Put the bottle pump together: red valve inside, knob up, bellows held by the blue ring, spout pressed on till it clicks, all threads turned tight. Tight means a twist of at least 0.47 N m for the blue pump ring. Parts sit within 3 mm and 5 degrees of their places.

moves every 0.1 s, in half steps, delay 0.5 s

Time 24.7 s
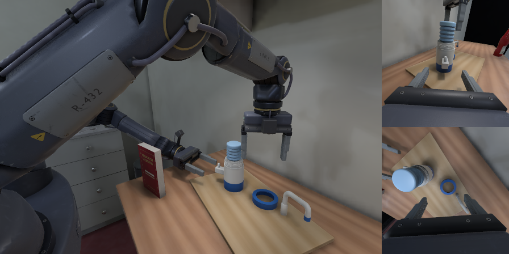C516 R549561358499600500599501487092e495480306 L515580388581516443443500418082e400535441

R499508499
R499502499
R499500499
hold
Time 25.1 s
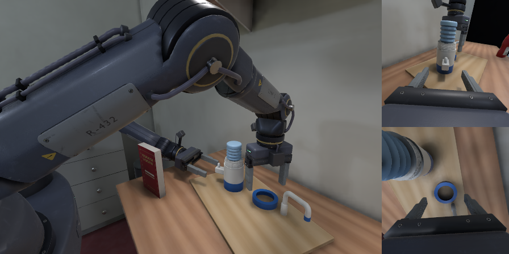C516 R551581356499600500598501519092e501490304 L516580388582516444444500417082e401536441

hold
hold
hold
R497516500 L518498485
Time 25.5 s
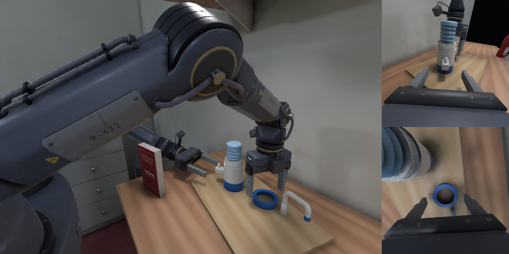C516 R551584356499600500598501522092e502492305 L516580388582516444444500417082e401536441

R497532500 L540498472500500497500
R499536499500498500500 L551498464
R500522497 L548498466
R499510499 L545498466
L540498472
L536498473
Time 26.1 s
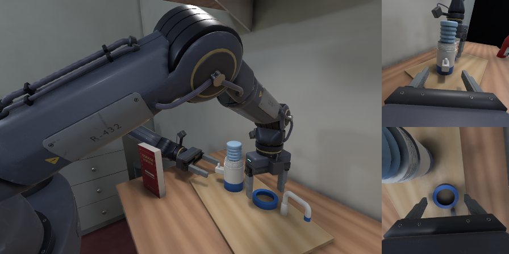C516 R551586356500600500598500522092e502492305 L518580386581516444444500417082e402536440

R497498500 L533498476
L520498483
L506498494
hold
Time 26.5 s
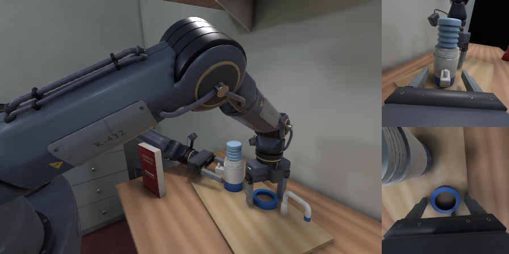C516 R551591356499600500597500523092e503495306 L529581379582515444443500418082e412538434

R497498500500500500471 L499498501500500500460
L499498501500500500460
L497498500500500500460
hold
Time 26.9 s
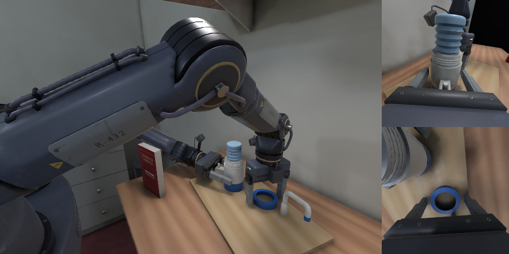C516 R551591356500600500597500523092e503495306 L535580375582515444444500417082e419539429

hold
L497498500500500500460
L497498500500500500490
L497498500500500500490
L497498500500500500490
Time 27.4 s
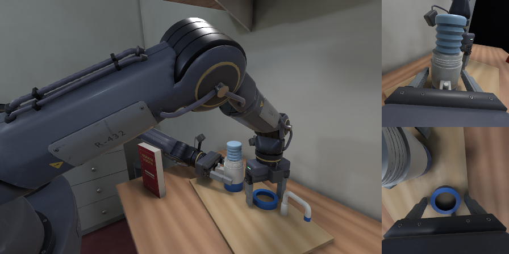C516 R551591356499600500597501523092e503495306 L535580375582515444444500417082e419539429

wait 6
L496498501
hold
hold
L499498501
hold
R499494499500498500500
